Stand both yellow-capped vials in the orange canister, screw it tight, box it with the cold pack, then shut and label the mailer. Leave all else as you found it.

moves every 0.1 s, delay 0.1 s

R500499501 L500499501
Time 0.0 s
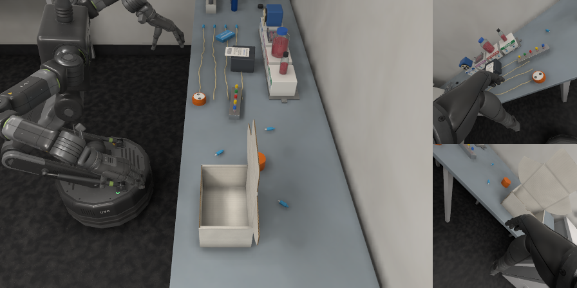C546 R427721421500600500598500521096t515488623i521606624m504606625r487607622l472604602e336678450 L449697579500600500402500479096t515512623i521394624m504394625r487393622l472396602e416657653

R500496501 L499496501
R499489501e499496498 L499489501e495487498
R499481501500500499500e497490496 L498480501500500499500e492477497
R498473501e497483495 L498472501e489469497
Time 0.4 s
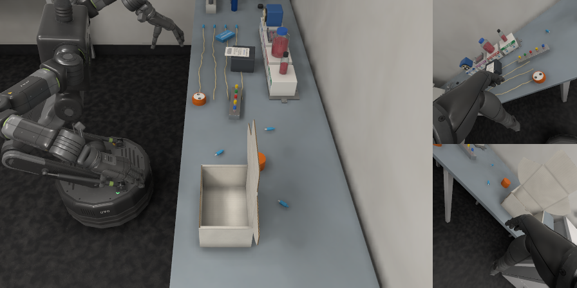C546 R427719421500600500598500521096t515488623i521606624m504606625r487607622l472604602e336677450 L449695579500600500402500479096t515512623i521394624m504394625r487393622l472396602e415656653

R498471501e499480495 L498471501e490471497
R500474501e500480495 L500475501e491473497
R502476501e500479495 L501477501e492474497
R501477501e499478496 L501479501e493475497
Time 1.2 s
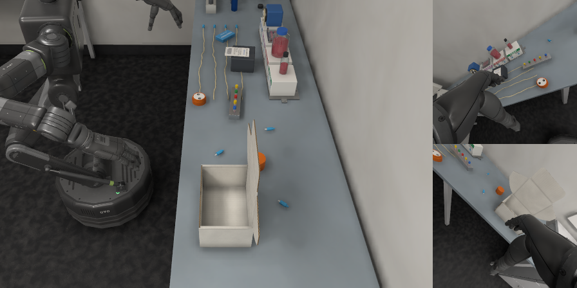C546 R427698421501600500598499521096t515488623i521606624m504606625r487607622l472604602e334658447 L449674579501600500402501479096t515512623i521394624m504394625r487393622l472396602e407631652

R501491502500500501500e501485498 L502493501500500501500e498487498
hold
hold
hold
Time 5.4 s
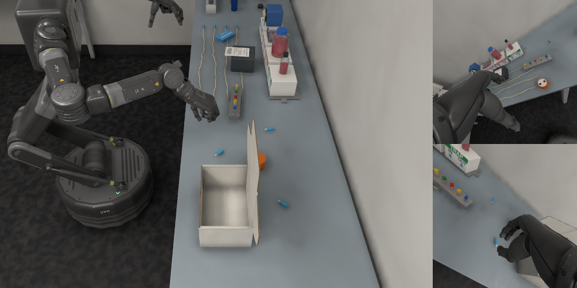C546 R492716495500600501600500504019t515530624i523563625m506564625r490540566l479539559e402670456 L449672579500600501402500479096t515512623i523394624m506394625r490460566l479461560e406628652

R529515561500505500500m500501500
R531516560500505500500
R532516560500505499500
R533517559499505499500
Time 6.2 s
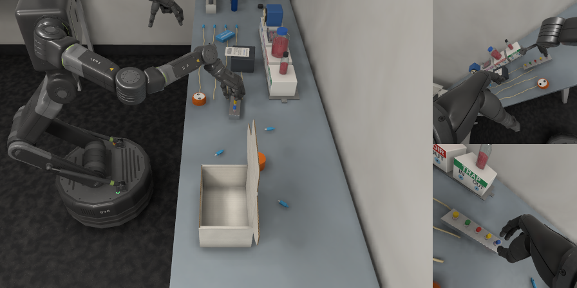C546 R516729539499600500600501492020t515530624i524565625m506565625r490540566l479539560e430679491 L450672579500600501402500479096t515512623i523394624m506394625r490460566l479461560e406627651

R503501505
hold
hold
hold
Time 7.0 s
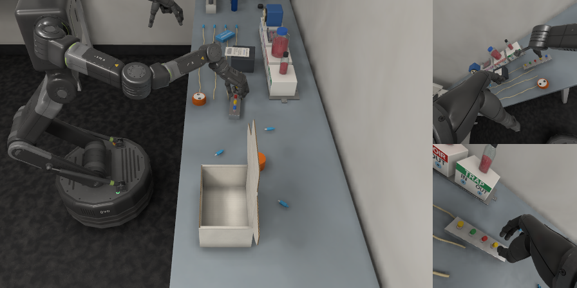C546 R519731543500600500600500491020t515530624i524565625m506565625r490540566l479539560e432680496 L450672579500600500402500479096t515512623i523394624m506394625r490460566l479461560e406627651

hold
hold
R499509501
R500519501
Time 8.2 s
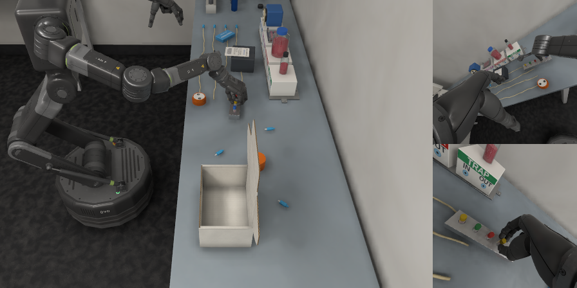C546 R519741543500600500600500491009t515534624i524559625m506559625r490540566l479539560e432685498 L449672579500600501402500479096t515512623i523394624m506394625r490460566l479461560e406627651

Rt500499500i500499500m500495500
Ri499501500m500495500
Rt500505499i499498499m500500499r500500499
R499496501t500509498i499496499m500500499r500500497l500500498
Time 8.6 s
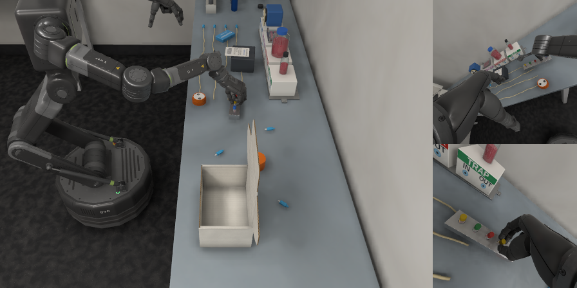C546 R519741543500600500600500491008t515533624i524558625m507554626r490540566l479539560e432685498 L450672579500600501402500479096t515512623i523394624m506394625r490460566l479461560e407627651

R499493501t500507498i500497499m500501499l500500497
R499488501t501506498i499496499m499498499r500500497
R499484501t501506498r500500497l501500497
R499481501t501507498i499495498r500500497
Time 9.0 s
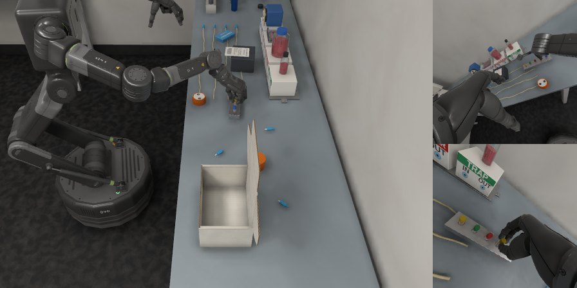C546 R519738543500600500600500491005t515536624i524558626m506555625r490540563l479539557e432684498 L450672579500600501402500479096t515512623i523394624m506394625r490460566l479461560e407627651

R499479501i499494498m500498499r500500497l501501498
R490477505500494500500r500500497l500500498e499489490
R476474514500482500500t502507498m500498499l500500498e494488478
R460477521500471500500r500501498l500501498
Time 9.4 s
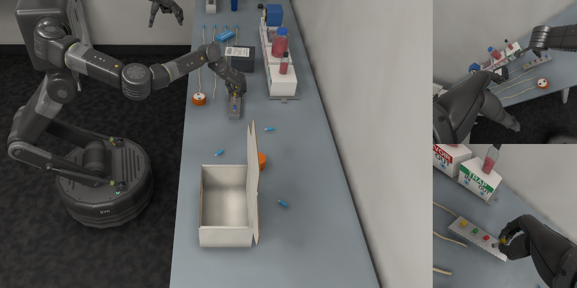C546 R516729546500600500600500501005t515536624i524558625m506555625r491540559l479539553e431679493 L450672579500600500402500479096t515512623i523394624m506394625r490460566l479461560e407627651

R447484526500465500500t502509498i499494498m500497499
R441494527500464501500t502510497i499493498r499501498l500501499
R438504529500464501500r499501498l500501499
R443510526500469501500t502510497i498492497m500497499
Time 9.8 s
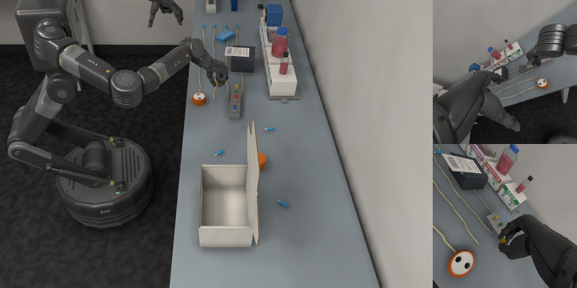C546 R497725554500600499591500542004t515537624i524558626m506554624r490541557l479541552e427679483 L449672579500600501402500479096t515512623i523394624m506394625r490460566l479461560e406627651

R453512522500475501500i498491497r500502499l500501499
R468509515500483501500
R484505508500491501500
Re500497499
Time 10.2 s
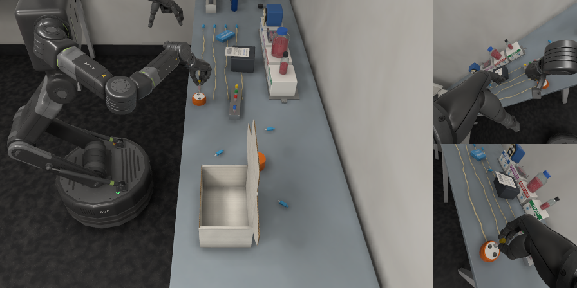C546 R480729562500600499573501568003t515537624i525557626m506553624r490543556l478542551e422681478 L450672579500600500402500479096t515512623i523394624m506394625r490460566l479461560e407628651

hold
hold
R498506498505500500500
R498512497508500500500
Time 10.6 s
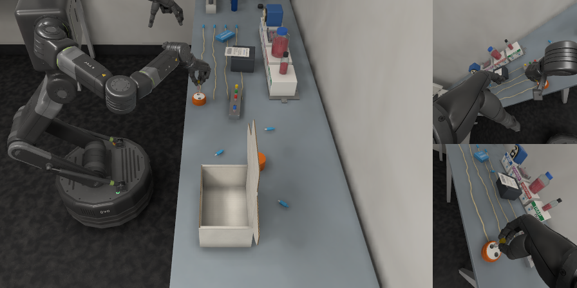C546 R480730562500600499573501568003t515537624i525557626m506553624r490543556l478542551e423680478 L450672579500600501402500479096t515512623i523394624m506394625r490460566l479461560e407628651

R498513497507500500500
R499508500
R499507501
R499508501i497491497m500499500
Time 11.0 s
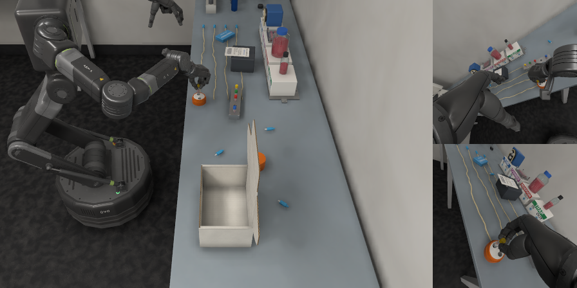C546 R480735561500600507573495568003t515537624i525557626m506553624r490543556l478542551e420683475 L449672579500600501402500479096t515512623i523394624m506394625r490460566l479461560e407628651

R499505501
hold
hold
R499503501
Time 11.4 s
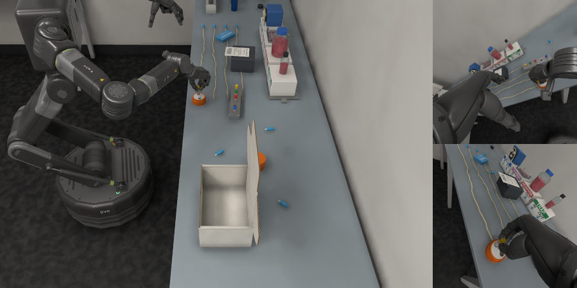C546 R480737561500600507573495568003t515537624i524558626m506553625r490543556l478542551e420684476 L450672579500600501402500479096t515512623i523394624m506394625r490460566l479461560e407628651

R499508501
R499511501
R499509500t502508498i499493498
Rt501503499i500497499m500499500
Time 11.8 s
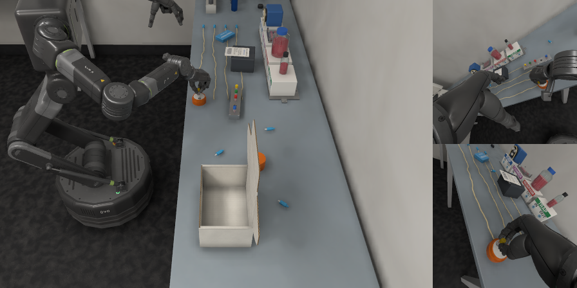C546 R480740561499600507573495568003t515537624i524558626m506553625r490543556l478542551e419685476 L450672579500600501402500479096t515512623i523394624m506394625r490460566l479461560e407628651

Rt500499500i500501500m500501500
Rt500499500m500502500
Rt500498500i499502500m500503500
R499499501t500498500i499502500m500503500
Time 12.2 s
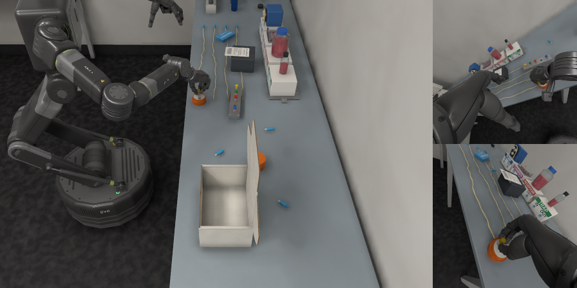C546 R480741561500600507573495568006t515535624i524559626m506554625r490543556l478542551e419686476 L449672579500600501402500479096t515512623i523394624m506394625r490460566l479461560e407628651

Rt500495500i500505499m500508500r500499501l500499501
Ri500504499r500499502
Ri500502500r500498506l501498505
Rr500499504l500499504
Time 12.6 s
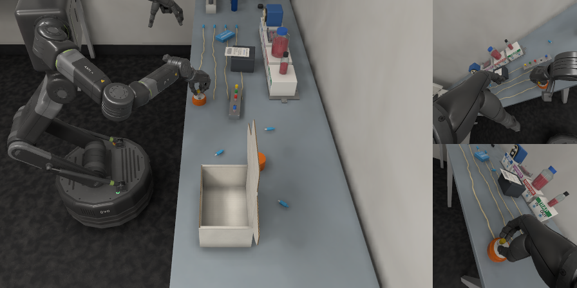C546 R480741561500600507573495568017t515531624i524564625m506562625r490542557l478541552e419686476 L450672579500600501402500479096t515512623i523394624m506394625r490460566l479461560e407628651

Rl501498504
Rr500498503l501499503
Rr500498503
R499497501r500499503l500500502
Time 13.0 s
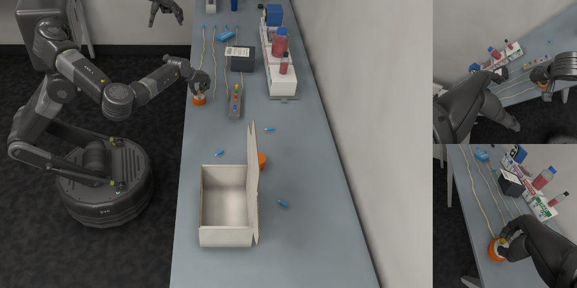C546 R480741561500600507573495568018t515530624i524564626m506563625r490539563l479539558e419686476 L450672579500600501402500479096t515512623i523394624m506394625r490460566l479461560e407628651

R499495501
R499488501r500501501l500500501
R499481499t500497500i500503499m500504500r500501501l500500501
R501476490t500492500i500508499m500509500r500501501
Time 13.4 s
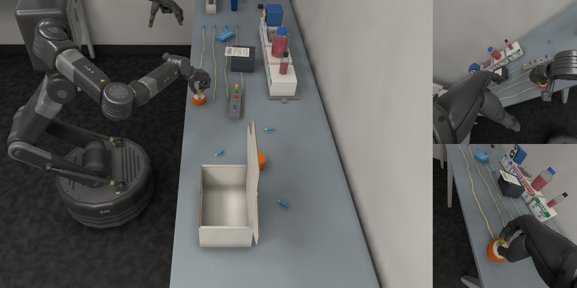C546 R480738561500600507573495568018t515530624i523564626m506563625r490540565l479539559e419685476 L450672579500600501402500479096t515512623i523394624m506394625r490460566l479461560e407628651

R503477479t500488500i500512500m500513501
R506482467
R507490462
R507496464
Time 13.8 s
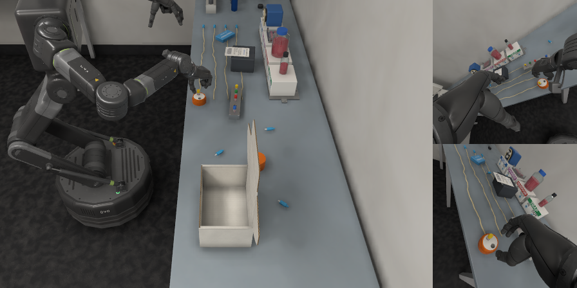C546 R482731551500600507573495568042t515519624i523575625m506576626r490540566l478539559e417681471 L449672579500600500402500479096t515512623i523394624m506394625r490460566l479461560e407628651

R505500472
R502501484
hold
hold
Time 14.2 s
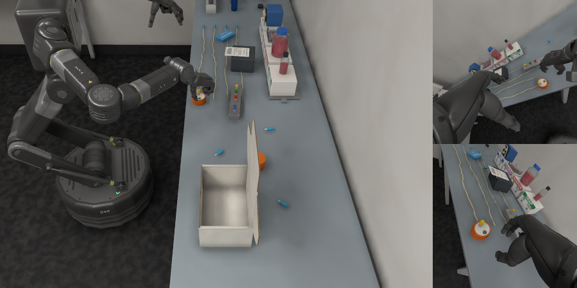C546 R484731541500600507573495568043t515518624i523576625m506576626r490540566l478539559e412680466 L450672579500600501402500479096t515512623i523394624m506394625r490460566l479461560e407628652

hold
R499498501
B503499497
B513497490
B527494479
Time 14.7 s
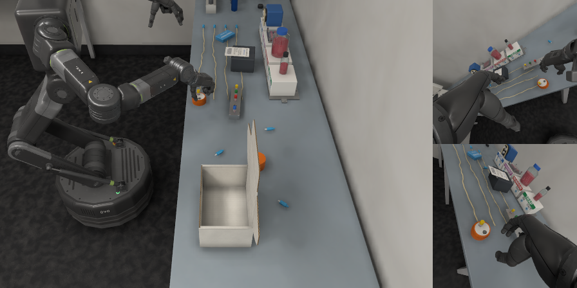C546 R484731541500600507573495568043t515518624i523576625m506576626r490540566l478539559e412680466 L450672579500600500402500479096t515512623i523394624m506394625r490460566l479461560e407628651

B541490469
B549487462
B554486458
B553486459
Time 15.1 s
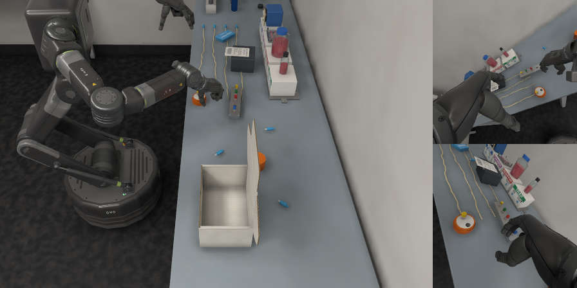C546 R496730530500600507578495562043t515518624i523576625m506576626r490540566l478539559e418680460 L464672570500600500401500487096t515512623i523394624m506394625r490460566l479461560e428628645

B548487462
B538490470
B525494480
hold
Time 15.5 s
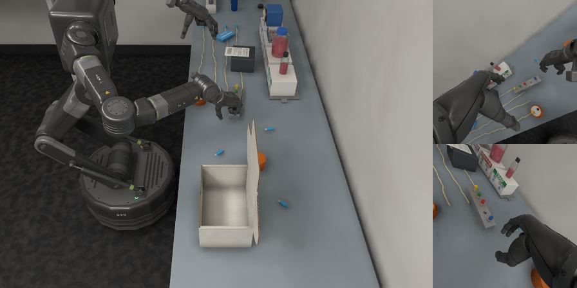C546 R511731511501600507584496553043t515518624i523576625m506576626r490540566l478539559e425679451 L484673555499600501400499498096t515512623i523394624m506394625r490460566l479461560e454627634

hold
hold
hold
hold
